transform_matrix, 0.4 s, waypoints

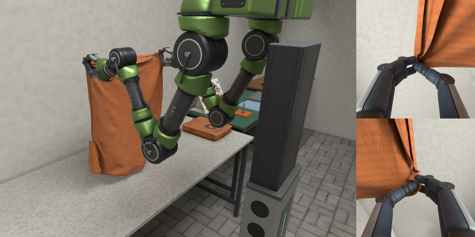R 646 -231 1479, 100 0 9, -9 0 100, 0, tips 0 -4 140, 12 6 144, -12 8 144. L 651 221 1480, 100 -1 9, 9 0 -100, 0, tips 0 4 141, 12 -6 144, -12 -4 143. Base. Camera -308 847 1670, 56 -74 -36, -79 -62 3
right matrix: 0.004 -0.095 0.995 0.646 1.000 -0.002 -0.004 -0.231 0.002 0.996 0.095 1.479; gripper: 0.000; thumb: 0.000 -0.004 0.140; index: 0.012 0.006 0.144; middle: -0.012 0.008 0.144
left matrix: -0.014 0.093 0.996 0.651 -1.000 -0.003 -0.014 0.221 0.001 -0.996 0.093 1.480; gripper: 0.000; thumb: 0.000 0.004 0.141; index: 0.012 -0.006 0.144; middle: -0.012 -0.004 0.143
base: 0.000 0.000 0.000

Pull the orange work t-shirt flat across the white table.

right matrix: 0.005 -0.101 0.995 0.634 1.000 0.002 -0.005 -0.227 -0.001 0.995 0.101 1.485; thumb: 0.000 0.016 0.127; index: 0.012 -0.012 0.134; middle: -0.012 -0.012 0.134
left matrix: -0.012 0.099 0.995 0.638 -1.000 -0.004 -0.011 0.226 0.003 -0.995 0.099 1.485; thumb: 0.000 -0.018 0.127; index: 0.012 0.013 0.134; middle: -0.012 0.013 0.133
base: -0.104 0.001 0.000
